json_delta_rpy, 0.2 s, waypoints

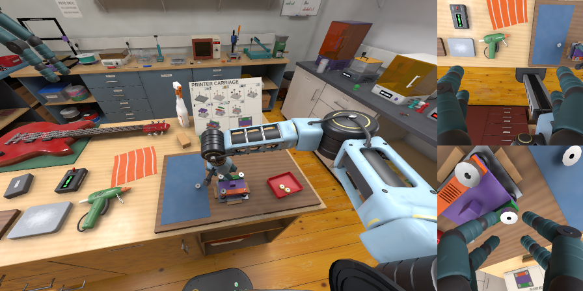R 463 -87 956, 23 -18 -96, 62 78 0, 29, tips 19 -23 131, 19 23 131, -19 22 131, -19 -23 131. L 476 304 1351, 0 0 -100, 0 -100 0, 112, tips 19 66 131, 19 -66 131, -19 -66 131, -19 66 131. Base. Head -10 45. Camera 134 -13 1447, 69 -12 -71, -17 -98 0

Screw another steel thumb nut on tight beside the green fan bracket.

{"right": {"position": {"x": 1.0, "y": 1.8, "z": -0.9}, "rotation": {"roll": 0.1, "pitch": 0.1, "yaw": 9.1}, "thumb": {"thumb_x": 0.0, "thumb_y": -0.5, "thumb_z": 0.0}, "index": {"index_x": 0.0, "index_y": 0.5, "index_z": 0.0}, "middle": {"middle_x": 0.0, "middle_y": 0.2, "middle_z": 0.1}, "ring": {"ring_x": 0.0, "ring_y": -0.1, "ring_z": 0.0}}, "left": {"position": {"x": 0.0, "y": -0.1, "z": 0.0}, "rotation": {"roll": 0.1, "pitch": -0.1, "yaw": 0.0}}}
